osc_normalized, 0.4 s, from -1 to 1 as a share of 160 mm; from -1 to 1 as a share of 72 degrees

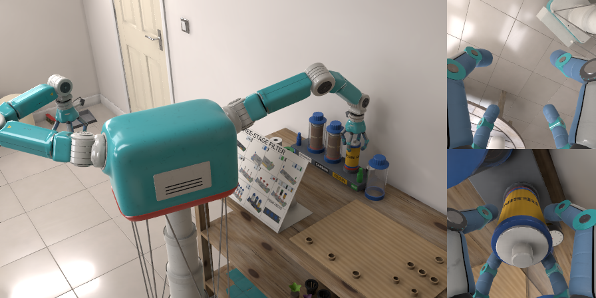R 70 -813 161, 0 -1 -100, -86 -51 0, 66, tips 0 -40 122, 39 0 123, 0 39 123, -39 0 123. L 355 294 346, 0 0 -100, -9 -100 0, 80, tips 0 46 123, 47 0 123, 0 -47 123, -46 0 123. Base. Camera -1408 338 1259, 80 -30 -52, -38 -92 -5

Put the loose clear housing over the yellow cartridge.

[-0.008, 0.000, 0.169, 0.000, 0.000, -0.004, -0.01, 0.000, 0.015, 0.005, -0.014, 0.000, 0.007, 0.000, -0.018, 0.003, 0.018, 0.000, 0.005, 0.000, 0.000, 0.000, 0.000, 0.000, 0.000, -0.26, 0.000, 0.000, 0.000, 0.000, 0.000, 0.000, 0.000, 0.000, 0.000, 0.000, 0.000, 0.000, 0.000, 0.000, 0.000]
